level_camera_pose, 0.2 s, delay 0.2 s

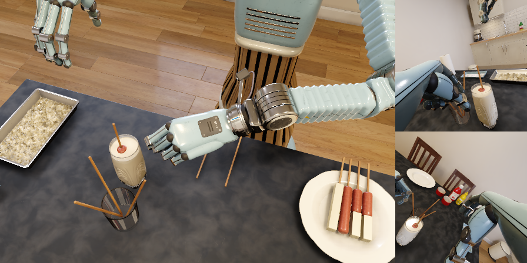R -235 430 553, 0 100 0, -32 0 -95, 108, tips 16 23 126, 25 155 127, 7 155 127, -11 156 122, -28 156 103. L -66 594 414, -35 89 30, 89 22 40, 6, tips 17 -67 128, 17 -109 128, 7 -71 82, -9 -63 71, -21 -61 62. Camera 804, 0 80 60, 100 0 0
R441608388500600500468500405108t500500500i500500500m500500500r500500500l500500500 L483648353465589530589522540006t500500500i500500500m500500500r500500500l500500500

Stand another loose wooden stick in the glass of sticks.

L499659364475596511595523519003t499497500i499500500m500502499l501500500
